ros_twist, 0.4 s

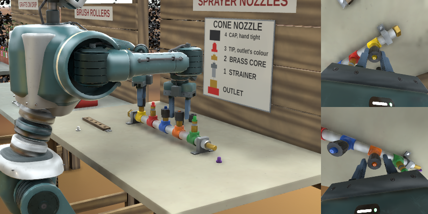R 509 44 103, 0 0 -100, 55 -83 0, 48. L 510 329 102, 0 0 -100, 73 69 0, 32. Base. Camera -441 -1351 499, 52 83 -21, 85 -53 0

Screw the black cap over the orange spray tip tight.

right_twist: {linear: {x: 0.000, y: 0.000, z: -0.002}, angular: {x: 0.00, y: -0.01, z: 0.52}}
right_gripper: {position: 0.048}
left_twist: {linear: {x: 0.000, y: 0.000, z: 0.000}, angular: {x: 0.00, y: 0.00, z: 0.00}}
left_gripper: {position: 0.000}
cmd_vel: {linear: {x: 0.000, y: 0.000}, angular: {z: 0.000}}
